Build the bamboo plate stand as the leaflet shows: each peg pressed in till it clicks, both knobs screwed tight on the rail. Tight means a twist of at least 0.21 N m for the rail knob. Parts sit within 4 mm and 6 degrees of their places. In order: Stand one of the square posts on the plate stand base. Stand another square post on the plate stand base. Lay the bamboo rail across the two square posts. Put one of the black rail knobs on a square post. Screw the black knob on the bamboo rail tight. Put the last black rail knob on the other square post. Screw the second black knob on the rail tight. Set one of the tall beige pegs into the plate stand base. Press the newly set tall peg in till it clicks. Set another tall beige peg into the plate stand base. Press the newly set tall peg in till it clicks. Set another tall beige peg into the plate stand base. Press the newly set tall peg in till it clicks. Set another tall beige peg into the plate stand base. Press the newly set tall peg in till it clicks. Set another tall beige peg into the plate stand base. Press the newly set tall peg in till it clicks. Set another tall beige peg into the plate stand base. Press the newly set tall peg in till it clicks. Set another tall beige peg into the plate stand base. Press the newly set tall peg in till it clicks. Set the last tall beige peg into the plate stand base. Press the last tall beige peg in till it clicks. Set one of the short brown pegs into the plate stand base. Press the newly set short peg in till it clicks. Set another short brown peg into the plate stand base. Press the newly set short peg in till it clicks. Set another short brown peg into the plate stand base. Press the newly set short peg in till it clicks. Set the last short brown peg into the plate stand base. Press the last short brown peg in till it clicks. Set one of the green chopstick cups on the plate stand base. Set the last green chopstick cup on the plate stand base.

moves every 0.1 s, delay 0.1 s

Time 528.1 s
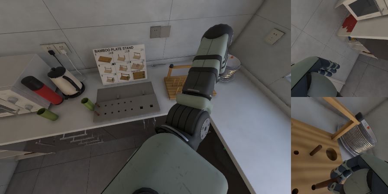C557 R615648371500600500570500572005t512530604i520547605m505547605r492536548e561543336 L356588208500600500599500488081t513510603i518411604m503411605r489410602e439506220 E452556

hold
hold
R500501499
R500502499
R500503499
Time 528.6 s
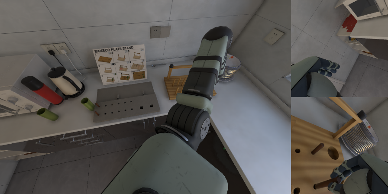C557 R615650371500600500570500572005t512530604i520547605m505547605r492536548e561545336 L356588208500600500599500488081t513510603i518411604m503411605r489410602e439506220 E452556

R501503499
R501502498
R500502498
R499504499
R499504500
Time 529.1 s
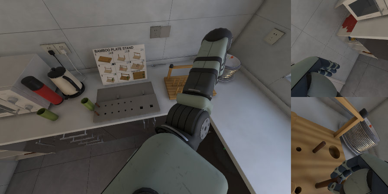C557 R615652371501600500570500572005t512530604i520547605m505547605r492536548e562546336 L356588208500600500599500488081t513510603i518411604m503411605r489410602e439506220 E452556

R499503500
R500500499
hold
hold
R500500499
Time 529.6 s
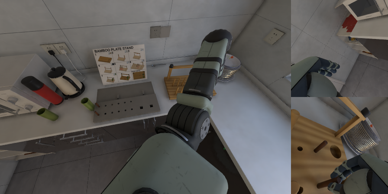C557 R615653371501600500570500572005t512530604i520547605m505546605r492536548e563547337 L356588208500600500599500488081t513510603i518411604m503411605r489410602e439506220 E452556

R500501499t501505499i499498500m500499500
Rt500502500i500499500
Rt500499500i500500499m500501500
Ri500500499
Rt500499500i500501500m500501500
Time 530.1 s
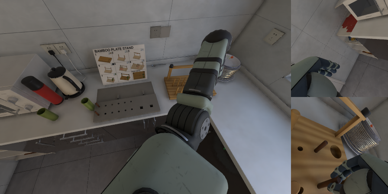C557 R615654372501600500570500572007t512528605i520548605m505547605r492536548e563547337 L357588208500600500599500488081t513510603i518411604m503411605r489410602e439506221 E452556

Rt500499500i500502500m500502500
Rt500497500i500504500m500504500
Rt500493500i500507500m500509500r500499502
Rt500491500i500510501m500511500r500499504
Rt500491500i500509501m500510500r500499505
Ri500506500r500499504
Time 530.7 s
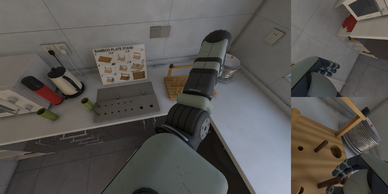C557 R615654371501600500570500572021t512522605i520556605m505556605r492535550e563547337 L356588208500600500599500488081t513510603i518411604m503411605r489410602e439506220 E452556

Ri500503500r500499503
hold
Rr500500501
Rr500500501
hold
R500497499
R500493498
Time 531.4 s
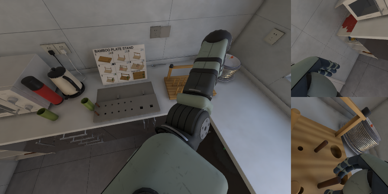C557 R615654371501600500570500572033t512516604i520562605m505562605r492534555e563547337 L356588208500600500599500488081t513510603i518411604m503411605r489410602e439506220 E452556

R501488499
R503482502500500501500
R506480505
R510485509
R511492509
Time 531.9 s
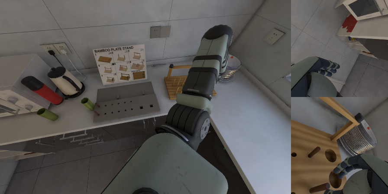C557 R617646373500600500570500572033t512516604i520562605m505562605r492534555e561544336 L356588208500600500599500488081t513510603i518411604m503411605r489410602e439506220 E452556

R507497505
R503499501
hold
hold
R499505499
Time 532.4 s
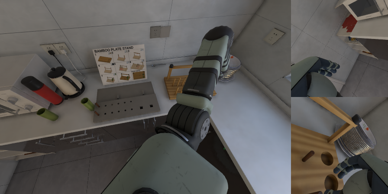C557 R619645376500600500570501572033t512516604i520562605m505562605r492534555e561544336 L356588208500600500599500488081t513510603i518411604m503411605r489410602e439506220 E452556

R500511499
R501513499
R501511499
R499511498
R499511498
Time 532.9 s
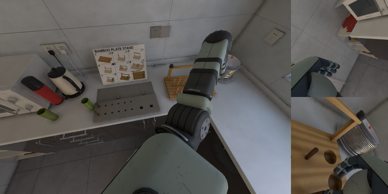C557 R619650376500600500570500572033t512516604i520562605m505562605r492534555e563548337 L357588208500600500599500488081t513510603i518411604m503411605r489410602e439506221 E452556

R500513498t501501500
R501514499
R501511499
R500511498500501500500
Rt501500501
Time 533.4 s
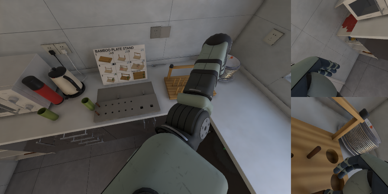C556 R620652377500600500570500572033t512517604i520562605m505562605r492534555e566550338 L357588209500600500599500488081t513510603i518411604m503411605r489410602e440506222 E452556

hold
R501509498
R501501498
R500491498e498490497
R499478499e493483497
R495469499501499500500t500501500i500499500m500499500
